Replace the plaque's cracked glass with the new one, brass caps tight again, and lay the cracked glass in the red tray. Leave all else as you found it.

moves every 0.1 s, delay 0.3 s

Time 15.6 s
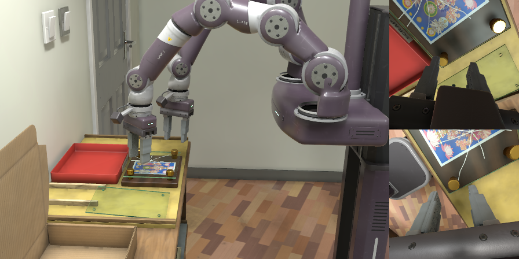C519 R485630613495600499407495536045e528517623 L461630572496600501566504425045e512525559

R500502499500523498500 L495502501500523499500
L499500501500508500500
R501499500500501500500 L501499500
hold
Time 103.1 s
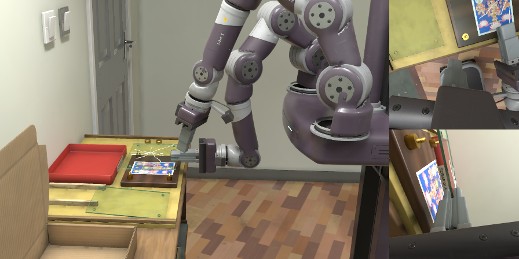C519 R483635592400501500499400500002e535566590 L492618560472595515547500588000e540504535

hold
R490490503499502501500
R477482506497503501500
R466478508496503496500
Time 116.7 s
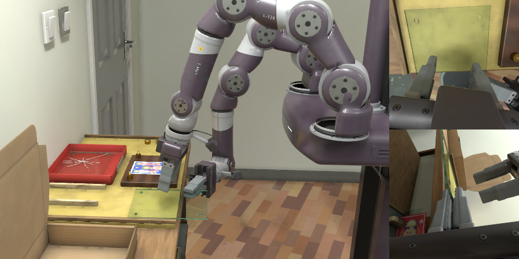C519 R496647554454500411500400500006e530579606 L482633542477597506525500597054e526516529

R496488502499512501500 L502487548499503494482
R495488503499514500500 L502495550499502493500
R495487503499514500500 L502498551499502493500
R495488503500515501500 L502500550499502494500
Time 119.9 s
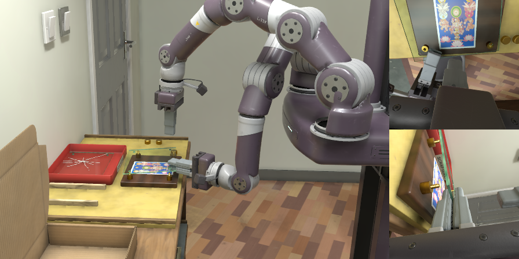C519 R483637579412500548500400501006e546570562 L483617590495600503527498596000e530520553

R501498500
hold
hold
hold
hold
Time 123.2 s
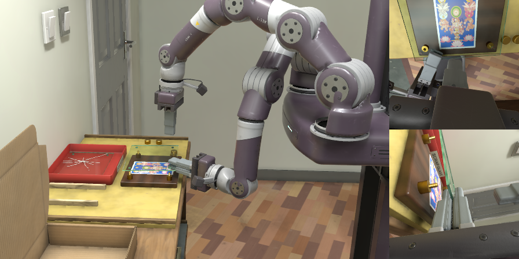C519 R483636579415495553505400498006e545573561 L483617590495600503527498596000e530520553

hold
R501500501
R501502502
R501503502
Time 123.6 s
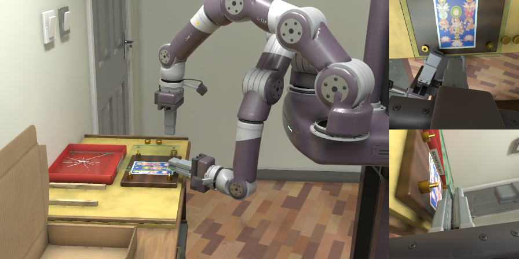C519 R483637579416495554505400498006e545574561 L483617590495600503527498596000e530520553

R501503501
R501503500
R501503500
R501502500501500500500
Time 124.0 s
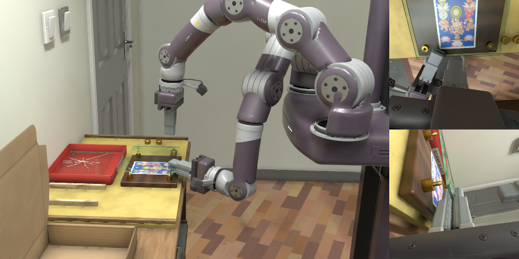C519 R483638580416495554505400498006e545575561 L483617590495600503527498596000e530520553

R501501500501500498500
R501500500500500497500
R501499500500500497500
R501499500
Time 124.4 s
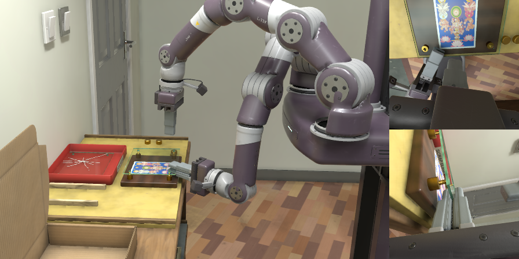C519 R483640580416495554504400498006e545577562 L483617590495600503527498596000e530520553

hold
hold
hold
R501499500500500500510
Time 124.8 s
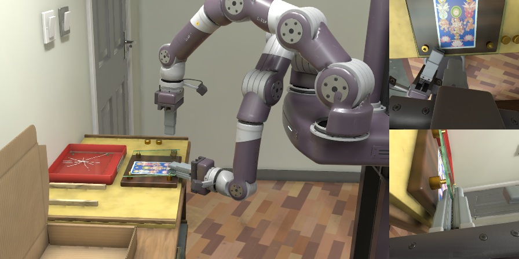C519 R483640580416499554500400498006e545575561 L483617590495600503527498596000e530520553

R501499500500500500506
hold
hold
hold
Re496499495 Le500500500
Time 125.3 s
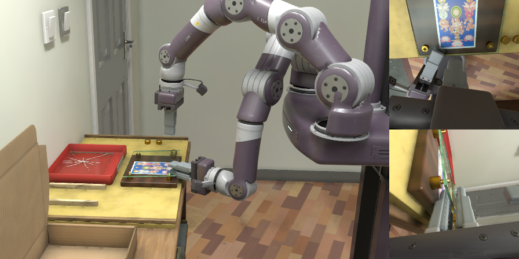C519 R483640580416499554500400498012e545574561 L483617590495600503527498596000e530520553

Re492498491 Le500499500
Re492497491
R501499499e492498491 Le500500500
R502498498e496499494
R504499498e500500496
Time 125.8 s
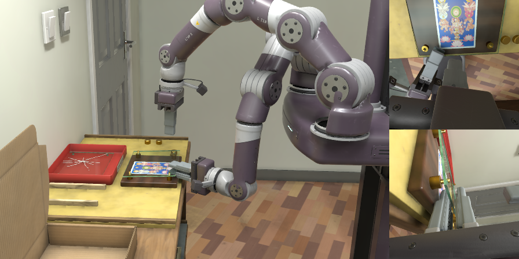C519 R483640580416499554500400498012e544574560 L483617590495600503527498596000e530520553

R506500497e502501497
R506501496e503502496
R506502496e503503496 Le500500500
R507502496
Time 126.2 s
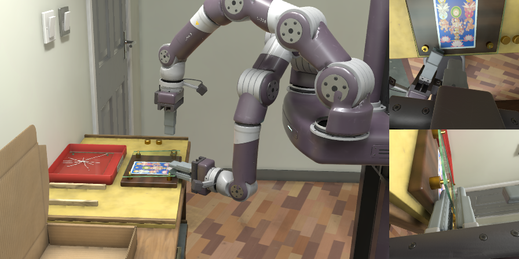C519 R484640580416499554500400498012e542573557 L482617590495600503527498596000e530520553

R510500494
R513499493
R515498491
R516494490
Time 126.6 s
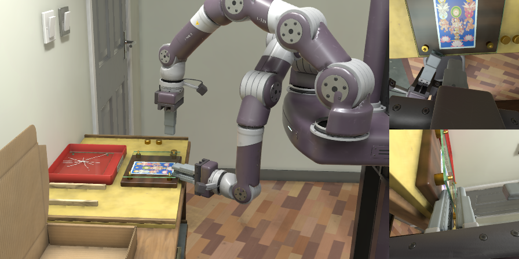C519 R486641578416499554500400498012e544574555 L483617590495600503527498596000e530520553

R515487490
R511482492
R508480496
R505483498
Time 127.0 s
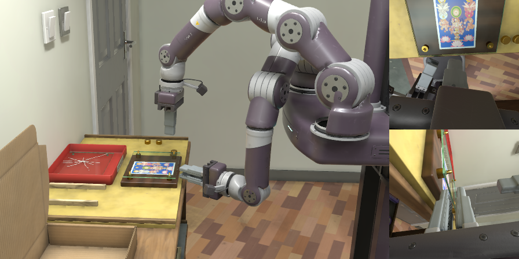C519 R492640574416499554500400498012e548573551 L483617590495600503527498596000e530520553

R502491499
hold
hold
hold
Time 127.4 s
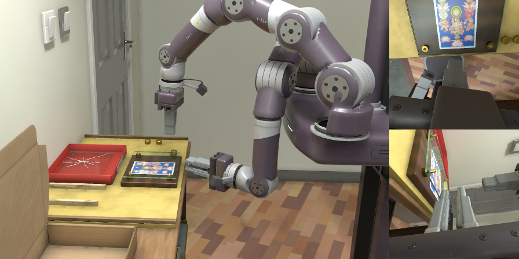C519 R496633572416499554500400498012e551566549 L483617590495600503527498596000e530520553

hold
L501499499 B500499500
L501499497 B500498500
L501499496 B501496500
R501499501 L502499494 B501493500
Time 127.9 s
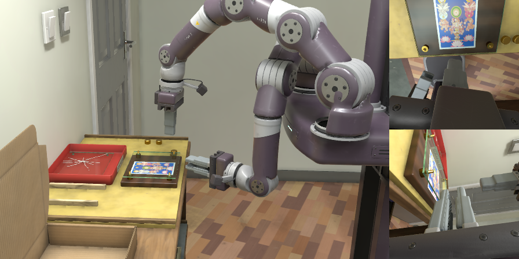C519 R496633572416499554500400498012e551566549 L483617590495600503527498596000e530520553

L501499492 B501491500
L502499491 B501490500
L502499490 B502489500
L502499487 B502487501
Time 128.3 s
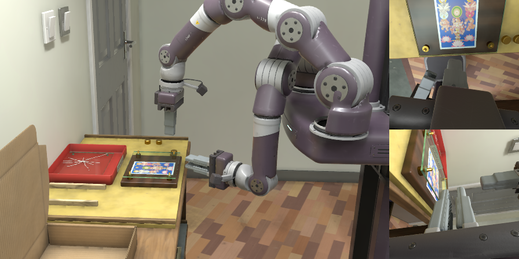C519 R496633574416499554500400498012e551566551 L483617590495600503528498596000e530519554

L502499486 B502486501
L502499486 B502486500
L503499486 B502485500
L503500485 B502484500
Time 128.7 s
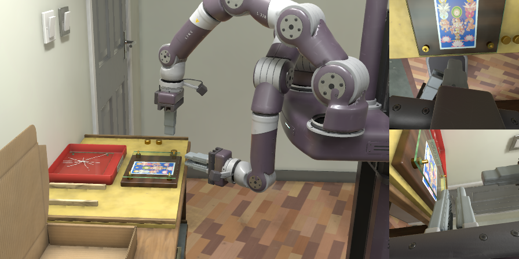C519 R495633579416499554500400498012e551566556 L482617590495600503527498596000e529517556

L502499484 B502484500
L503499484 B502484500
L502499485 B502484500
L502499484 B502484500
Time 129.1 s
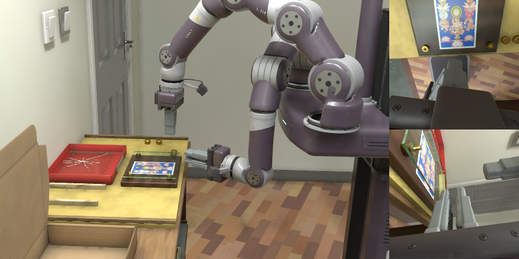C519 R495633586416499554500400498012e550566562 L483617590495600503527498596000e529514559

L502499486 B502485500
L503499487 B502487500
L503499487 B502488501
L502499489 B502489501
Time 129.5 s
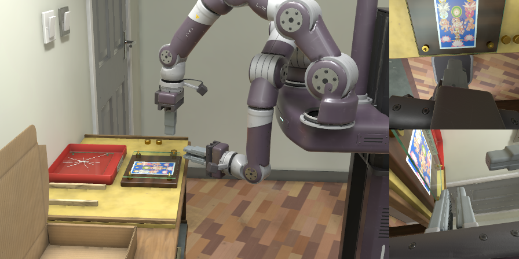C519 R494633593416499554500400498012e550566569 L482617590495600503527498596000e529512562

L501499491500500499500 B501490500
L501499492 B501492500
L502499494 B501494500
L502499496 B501496500
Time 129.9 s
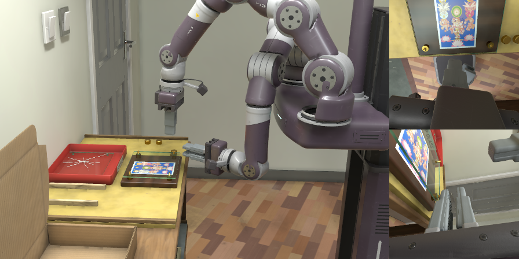C519 R493633598416499554500400498012e549566575 L483617590495600503527498596000e529510565

B500497500
L501499499
hold
hold
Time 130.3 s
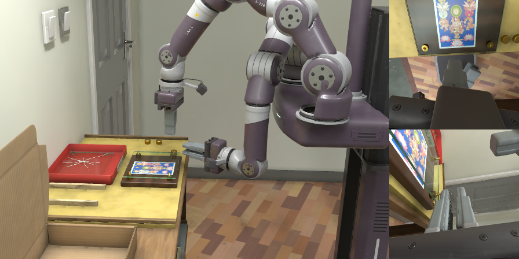C519 R493633600416499554500400498012e549566577 L482617590496600503527498596000e528510566

hold
hold
R501498507505498494500 L501500503
R501496514511496486500 L501500506500502500500
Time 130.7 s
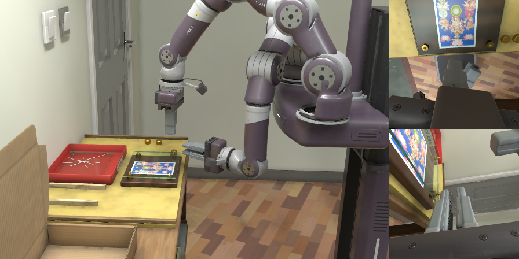C519 R493633600416499554500400498012e549566578 L483617590496600503527498596000e528510566

R501494523517494478500 L501500507500504501500
R500493530520493473500 L501500505500506501500
R501492537521493470500 L502500504499507500500
R502491541519494470500 L501500503499508499500
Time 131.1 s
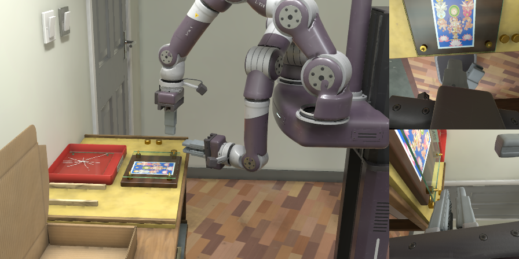C519 R493632604414505551487402487012e548562579 L483617591496600503529498596000e528510567

R503490544517495470500 L501500502499509499500
R503489546514496472500 L501500501500510500510
R500491546511496474500 L501499501500510500508
R495495545509496477507 L501499500499510500507
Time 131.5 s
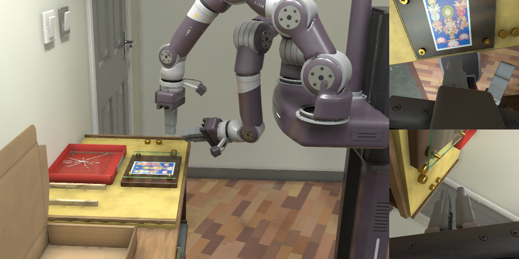C519 R493629618415525546455421459012e541546588 L483617593497600503538499592000e528511568

R485502539508494479500 L501499501499510500500
R477508532508491481500 L501500502499511500500
R472511524509486483500 L501500504499512499500
R471513519510481483506 L501500505500512499506
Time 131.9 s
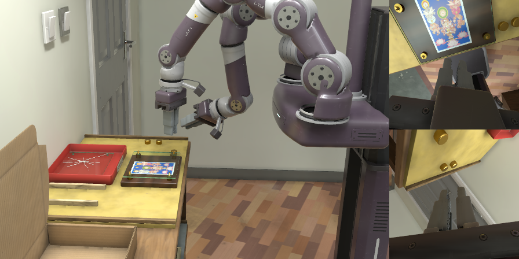C519 R491626640427550547432456441019e531529608 L483618593497600502553499585013e528511568

R474513515511477483500 L502501507500512500500
R477511511512475484507 L502502510499513500507
R481509509514472484500 L502503514499515500500
R485508507514470485500 L501503517500515500500
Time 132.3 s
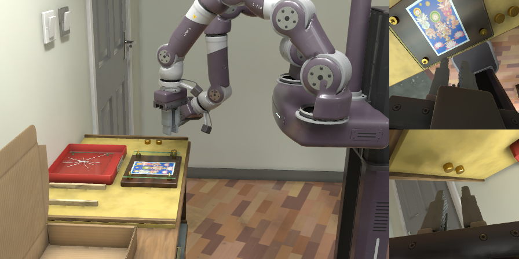C519 R480630649432561540438480424025e524526626 L483618595499600502565499576019e527512569

R489506504513468485500 L502504520501515501500
R493504501512468485507 L502505522501516501506
R496503500509472485500 L501505525501516501500
R499503499505477484500 L501505526501516502507
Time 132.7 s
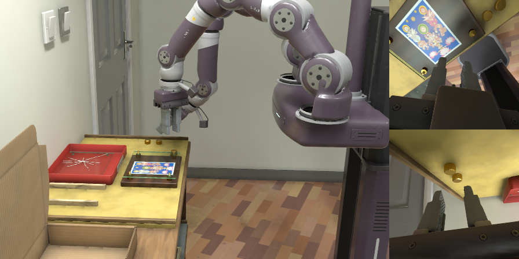C519 R471635654434570526472509404032e521526638 L483619601499600501580500560026e527515573

R502502499501487483500 L501507528501516502500
R504501499498496481506 L501510528501516501506
R504502498496500481500 L501515524500515501500
R504501498496501481500 L502520519500514501500
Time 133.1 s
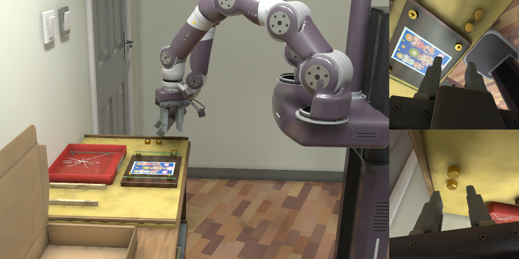C519 R468637655446584510520524405039e521523645 L483622613497600502593502536039e527519579

R504502500497501481500 L502523513500512500500
R502501500497500482500 L501523507499511499500
R501501500496500483500 L501520502499510499500
R500502501497500485500 L501515500499509499500
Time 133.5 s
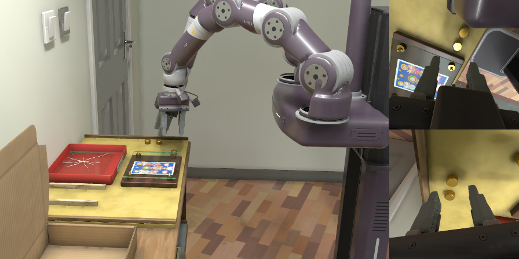C519 R470638655471596505526513404045e520522646 L483630623497600502599503515045e526527586

R499502502498498488500 L502511499499508499500
R498501502499497492500 L501507499500507499500
R498500501 L501503498500504500500
R500500500500499500500 L501500498
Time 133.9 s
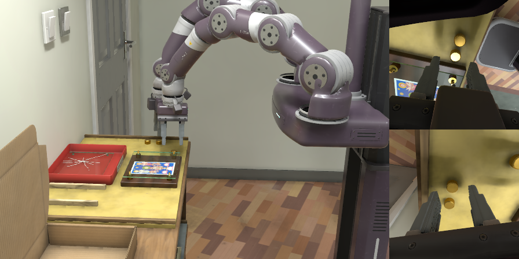C519 R470639656495600501529502404045e516526647 L483638625499600500600501501045e524536589

L502499499500500500500
R501499499500500500500
hold
L500499499
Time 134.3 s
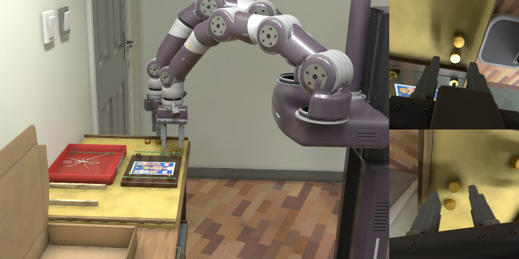C519 R469640656500600500532500405045e514530648 L483640625500600500600500495045e524537589

hold
hold
hold
hold
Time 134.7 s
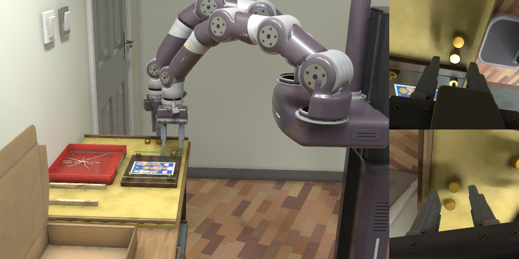C519 R469640656500600500531500405045e514530648 L483640625500600500600500495045e524538589

hold
R503510499 L502510498
R504520499500500500489 L503520499500500500489
R503520499 L502521499
R501514499 L501515500
R501506499 L501507499
R501501499500500501466 L501501499500500500466
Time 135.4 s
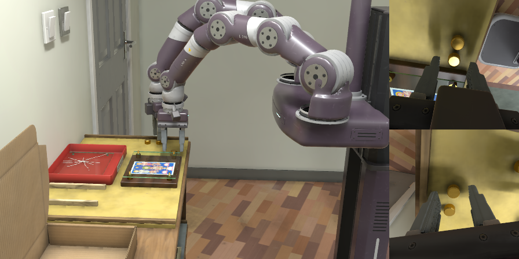C519 R469645656500600500531500405040e512533648 L484644624500600500600500495040e523541590

hold
L501499499
hold
R501498499 L501498499
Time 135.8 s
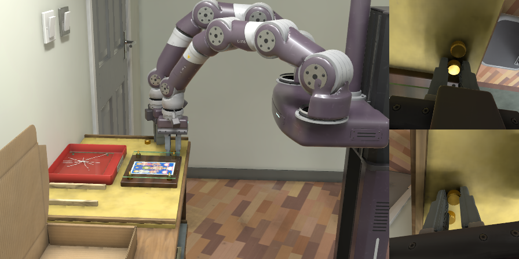C519 R469649656500600500531500405020e511536648 L484648625500600500600500495020e522544591

R501493499 L501493499501500501500
R501488499501499501500 L501486499501499501500
R501483499501493501500 L501480499501490501500
R501480499500487500500 L501477499502480502500
R500477499500481500500 L500474497502470502500
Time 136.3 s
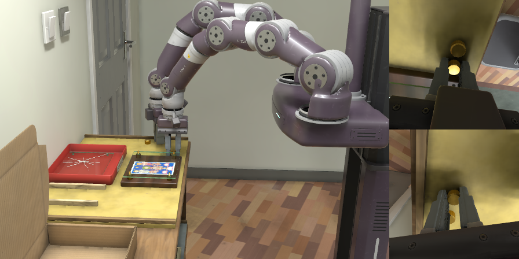C519 R469648656500600500531500405019e512535648 L484648625500600500600500495020e523543590

R499476497500477501500 L500475494502463501500
R498478491501474501500 L500479486502458500500
R497482486501471500500 L500485479501455499500
R494488481500468500500 L500492474501452498500
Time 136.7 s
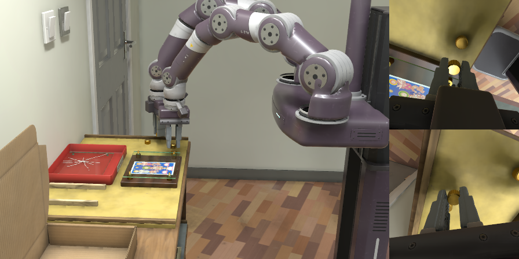C519 R469640656499600500548501412019e514529648 L484638624497600502597502523020e525535589

R493494478500466500500 L500497472500450498500
R492497476500465499500 L500499471500448498500
R493499476500465499500 L500500472500448498500
R493500476500464500500 L500499472500447499500
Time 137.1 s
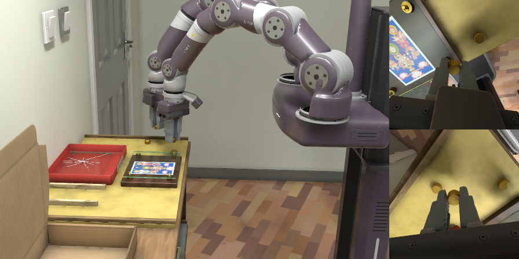C519 R468633651498600500580502440019e516524644 L483632617496600503563500578020e525527584

R493499476500464500500 L501499472499446499500
R493499476500464500500 L500499472499445499500
R493499477500464500500 L500500472500445499500
R493499477500465500500 L500500472500446500500
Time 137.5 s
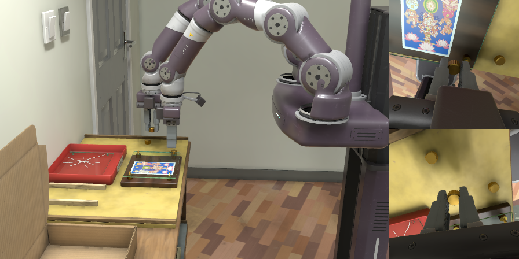C519 R464632641499600500599501489019e514526638 L483632605498600501490499600020e524524578

R493499477500465500500 L500499473499446500500
R493500477500465500500 L500498473499446500500
R493499477499466500500 L501499472500447500500
R493499478499467501500 L500499473500449500500
